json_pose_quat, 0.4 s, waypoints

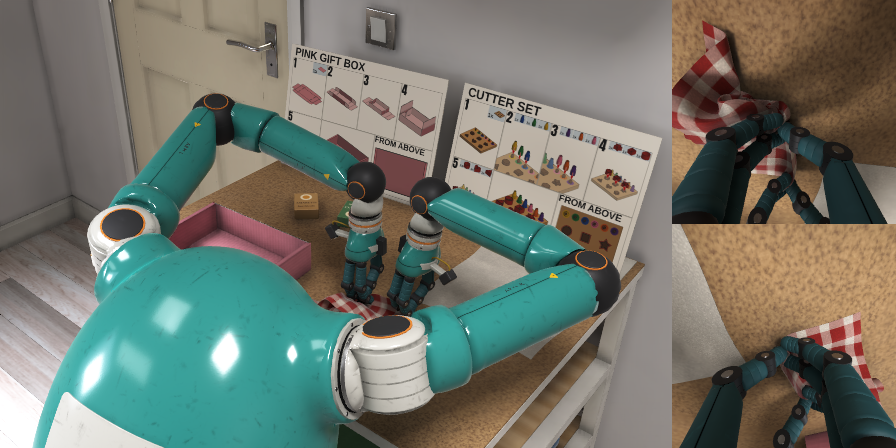R 452 -80 30, -4 10 -99, -96 27 6, 0, tips 0 -5 144, 12 5 146, -12 6 146. L 447 10 28, -1 -4 -100, 100 -6 -1, 0, tips 0 2 143, 12 -9 143, -12 -3 147. Base. Camera -549 -569 897, 71 46 -53, 55 -84 0
{"right": {"position": [0.452, -0.080, 0.030], "rotation": [0.015, -0.600, 0.798, 0.050], "gripper": 0.000, "thumb": [0.000, -0.005, 0.144], "index": [0.012, 0.005, 0.146], "middle": [-0.012, 0.006, 0.146]}, "left": {"position": [0.447, 0.010, 0.028], "rotation": [0.011, 0.727, 0.687, -0.017], "gripper": 0.000, "thumb": [0.000, 0.002, 0.143], "index": [0.012, -0.009, 0.143], "middle": [-0.012, -0.003, 0.147]}, "base": [0.000, 0.000, 0.000]}

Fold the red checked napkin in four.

{"right": {"position": [0.458, -0.081, 0.026], "rotation": [0.017, -0.598, 0.800, 0.048], "thumb": [0.000, 0.016, 0.131], "index": [0.012, -0.013, 0.136], "middle": [-0.012, -0.014, 0.136]}, "left": {"position": [0.452, 0.012, 0.023], "rotation": [0.011, 0.726, 0.687, -0.017], "thumb": [0.000, -0.017, 0.131], "index": [0.012, 0.000, 0.139], "middle": [-0.012, 0.019, 0.134]}}
